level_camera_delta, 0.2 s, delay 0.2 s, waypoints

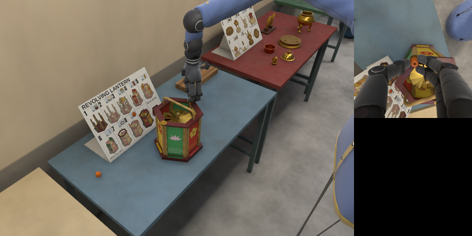R 63 833 1128, -1 100 1, 34 1 -94, 13, tips 0 -17 176, 15 19 178, -15 18 177. Base. Camera 1078, 0 65 76, 100 0 0

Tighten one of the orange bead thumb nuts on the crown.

R502500500499588500487t500505498i500496499m500496499 B500500500
